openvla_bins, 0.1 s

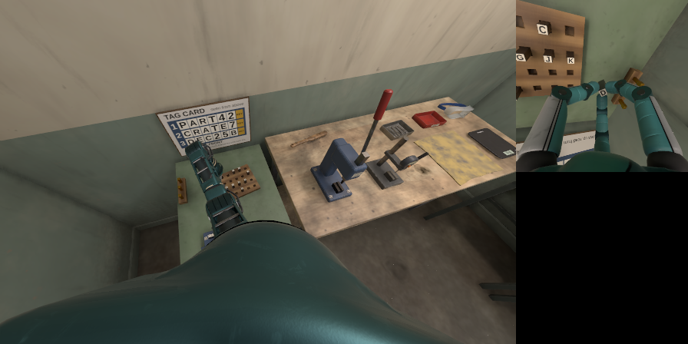R -245 58 846, -35 56 75, -93 -9 -36, 11, tips 0 -14 152, 13 7 152, -11 6 152. Base. Camera 858, 0 -54 -84

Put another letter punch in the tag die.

124 133 120 140 106 107 0 128 128 128 128 128 128 128 128 128 128 128 128
